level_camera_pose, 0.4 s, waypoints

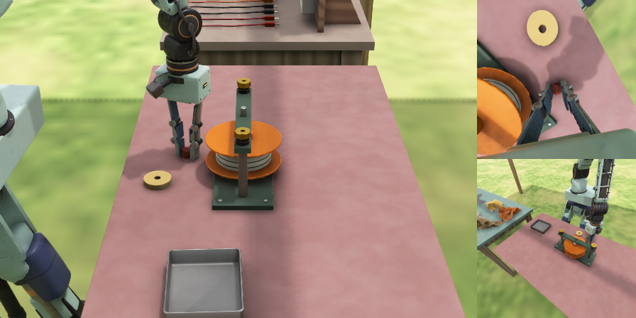R -114 782 1394, 1 100 1, -92 0 40, 21. Base. Camera 805, 0 50 86, 100 1 0
R472695598501600501408500540021 B500500500

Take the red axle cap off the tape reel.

R472695598501600501408500540045
